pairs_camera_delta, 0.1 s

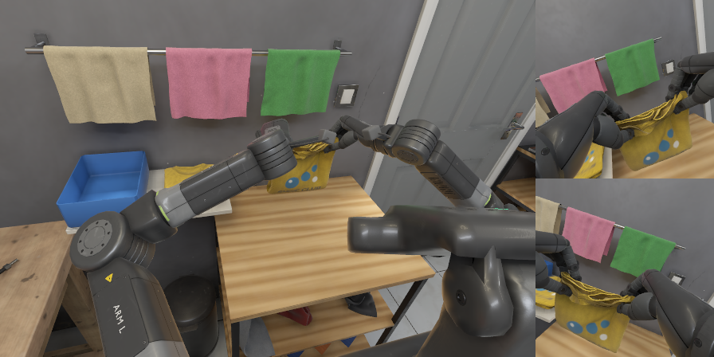R 156 -86 723, -55 42 72, -19 -90 38, 0, tips 14 38 126, 22 54 127, 2 49 126, -13 47 121, -28 49 110. L 48 -73 695, 23 34 91, 18 91 -38, 3, tips 16 -32 125, 22 -50 126, 5 -51 126, -13 -46 122, -28 -88 110. Base. Camera 731, 6 -81 -58

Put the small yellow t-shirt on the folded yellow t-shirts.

R: position x=+0 y=+0 z=+0 thumb thumb_x=+5 thumb_y=+36 thumb_z=-17 index index_x=-3 index_y=-21 index_z=-9 middle middle_x=+3 middle_y=-10 middle_z=-6 | L: position x=+0 y=+0 z=+0 rotation rx=-0.1 ry=+0.0 rz=+0.1 grip=-3 thumb thumb_x=+3 thumb_y=-32 thumb_z=-14 index index_x=-3 index_y=+19 index_z=-9 middle middle_x=+0 middle_y=+10 middle_z=-5 ring ring_x=+0 ring_y=+0 ring_z=+0 little little_x=+0 little_y=-1 little_z=+0 | base forward=+21 left=+57 turn_left=+0.1
